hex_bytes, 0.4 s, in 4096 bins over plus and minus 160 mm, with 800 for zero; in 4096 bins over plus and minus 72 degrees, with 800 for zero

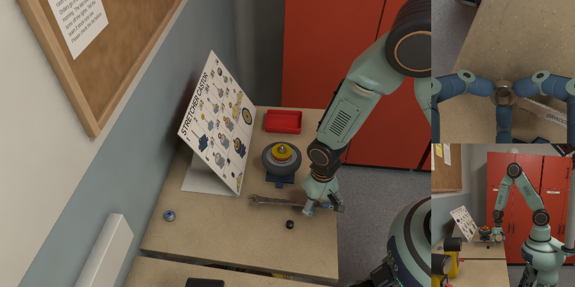R 202 874 567, 0 100 1, -98 0 20, 23, tips 0 -19 131, 17 11 131, -16 11 130. Base. Camera 886, -8 71 70, 99 11 0

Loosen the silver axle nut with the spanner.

7FE80A6FF800800800F1080080F7F17E77EA7DA81A7E97DA800800800
